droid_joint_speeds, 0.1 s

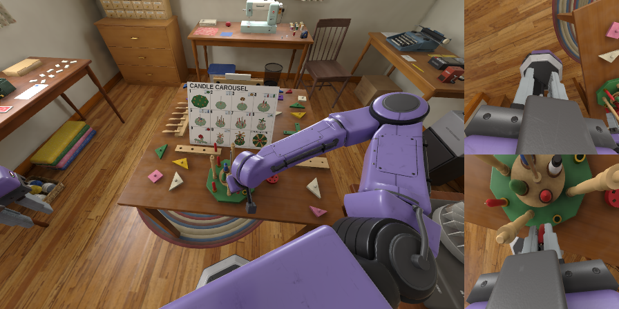R joints 110 55 58 142 -87 -84 115, 366 -158 872, 26 0 -96, -2 -100 -1, 12. L joints 131 78 69 120 61 128 -154, 402 329 1049, -1 0 -100, 50 -87 0, 27. Torso joints 717. Base. Camera 119 -29 1425, 56 -24 -79, -39 -92 0

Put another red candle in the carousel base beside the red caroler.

[-0.03, 0.19, -0.12, -0.02, -0.17, 0.09, -0.15, 0.93, 0.00, 0.00, 0.00, 0.00, 0.00, 0.00, 0.00, 0.71, 0.000, 0.000, 0.000, 0.00]
